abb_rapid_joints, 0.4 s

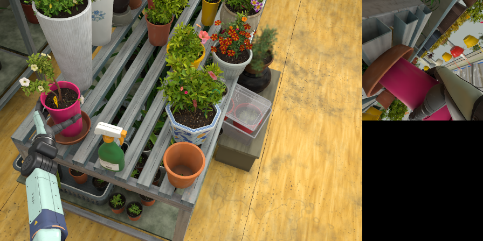R joints -4 80 -54 52 -71 24 40, 769 -406 121, -7 -100 -3, 99 -7 -8, 96, tips 15 -12 123, 21 105 124, 5 101 126, -12 101 122, -28 105 101. Camera 172 61 1053, 22 -55 -81, -88 -48 8
MoveAbsJ [-4.4,80.1,-53.9,51.9,-70.7,24.3,40.4], vmax, fine, tool0;
g_MoveTo 96.0;
Set_thumb [14.6,-12.1,122.7];
Set_index [21.4,104.8,124.5];
Set_middle [4.5,100.7,125.6];
Set_ring [-11.9,101.4,121.8];
Set_little [-28.1,105.2,100.9];

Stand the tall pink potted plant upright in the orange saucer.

MoveAbsJ [-4.5,80.1,-53.8,52.0,-70.7,24.4,40.2], vmax, fine, tool0;
Set_thumb [15.6,-29.5,112.7];
Set_index [21.3,123.7,112.6];
Set_middle [4.5,118.6,117.9];
Set_ring [-11.9,120.9,112.5];
Set_little [-29.7,121.8,87.3];
